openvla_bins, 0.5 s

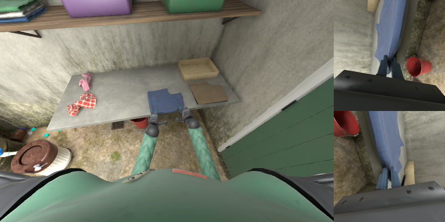R 108 -19 900, -31 -53 79, -11 -80 -59, 10. L -85 14 877, 4 -58 82, -1 82 58, 12. Base. Head 0 55. Camera 1571, 0 -57 -82

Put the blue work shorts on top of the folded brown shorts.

129 120 120 121 131 126 3 127 121 120 121 128 128 17 128 128 128 128 128
